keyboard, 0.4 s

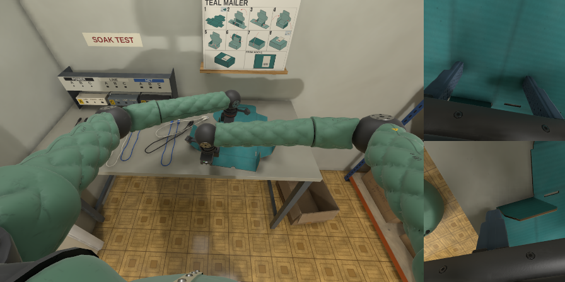R -11 686 494, 4 98 18, 18 -18 97, 0. L 91 721 716, 1 100 0, -20 0 -98, 90. Base. Head 10 48. Camera 735, 0 75 67, 100 0 0

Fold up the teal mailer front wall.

R> d7 r29 w35
